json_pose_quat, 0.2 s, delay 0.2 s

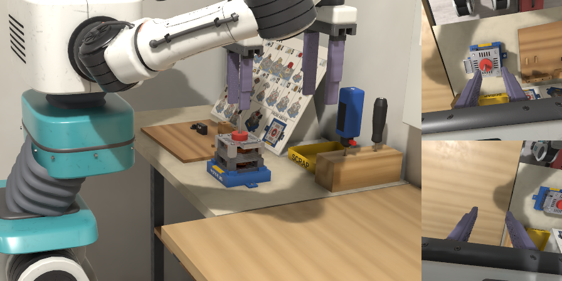R 438 -274 267, 0 0 -100, 0 100 0, 64. L 422 25 177, 1 0 -100, -1 100 0, 46. Base. Camera -267 -1302 575, 40 86 -31, 91 -42 2
{"right": {"position": [0.438, -0.274, 0.267], "rotation": [0.001, 0.001, 1.000, 0.001], "gripper": 0.064}, "left": {"position": [0.422, 0.025, 0.177], "rotation": [0.003, -0.003, 1.000, 0.000], "gripper": 0.046}, "base": [0.000, 0.000, 0.000]}

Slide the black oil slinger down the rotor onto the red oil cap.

{"right": {"position": [0.438, -0.273, 0.268], "rotation": [0.001, 0.001, 1.000, 0.000]}, "left": {"position": [0.432, 0.113, 0.159], "rotation": [-0.001, -0.003, 1.000, 0.000], "gripper": 0.022}}
